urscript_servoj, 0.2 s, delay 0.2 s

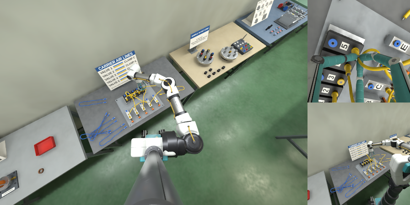R joints 86 -7 -108 58 101 -84 -142, 593 99 109, -15 -14 -98, -89 -42 19, 2, tips 0 -10 199, 6 4 199, -3 4 199. Torso joints 502. Base. Head -2 69. Camera 30 -5 1141, 36 -1 -93, -4 -100 0
servoj([1.5087, -0.1220, -1.8836, 1.0051, 1.7541, -1.4677, -2.4836])
rq_move(252)
set_thumb([0.000, -0.010, 0.199])
set_index([0.006, 0.004, 0.199])
set_middle([-0.003, 0.004, 0.199])
set_torso([0.502])
set_base([0.000, 0.000, 0.0000])
set_head([-0.0370, 1.2000])

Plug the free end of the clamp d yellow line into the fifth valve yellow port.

servoj([1.4929, -0.1259, -1.8896, 0.9904, 1.7501, -1.4622, -2.4926])
rq_move(228)
set_thumb([0.000, 0.007, 0.192])
set_index([-0.017, -0.009, 0.188])
set_middle([0.018, -0.010, 0.188])
